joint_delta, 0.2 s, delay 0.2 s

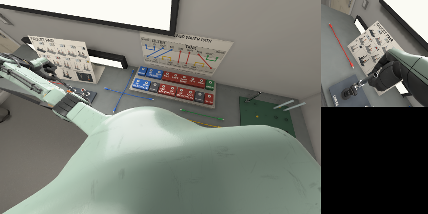R joints -41 62 46 -29 -80 42, 751 474 1093, 5 -4 -100, 100 -6 5, 8, tips 21 39 148, 21 77 150, 8 54 83, -13 51 75. Torso joints 684. Base. Camera 86 -20 1641, 38 -14 -91, -34 -94 0

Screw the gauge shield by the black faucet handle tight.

R500500499500500500492t484508500i515493500m500500500r500500500 B500500500
